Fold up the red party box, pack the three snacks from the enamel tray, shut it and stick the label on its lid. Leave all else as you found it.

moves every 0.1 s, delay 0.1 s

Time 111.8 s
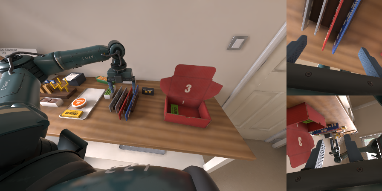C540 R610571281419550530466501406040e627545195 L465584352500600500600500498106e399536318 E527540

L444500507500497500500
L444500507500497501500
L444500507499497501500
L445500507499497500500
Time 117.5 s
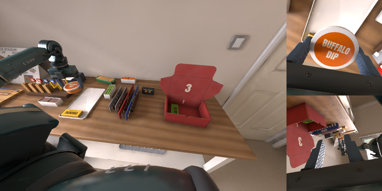C540 R610570281419550530466501406040e627545195 L395584362500600500599501513086e377541290 E527540

L550497494500503500500
L553500493500503500500
L554501493500503500500
L554500493500503499500
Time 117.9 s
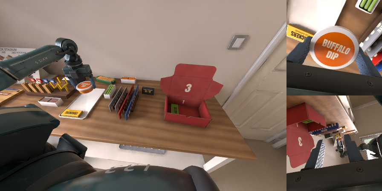C540 R610570281419550530466501406040e627545195 L416583359499600500600501509086e379541294 E527540

L553500493500503499500
L553500493500503500500
Re501500500 L554500493499504500500e520496526
L554500493
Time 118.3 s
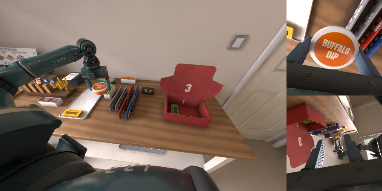C540 R610570281419550530466501406040e627545195 L439583356499600500600501504086e385541303 E527540

L553499494500503500500
L553501493500503500500
L554500493500503499500
L554500493500503499500
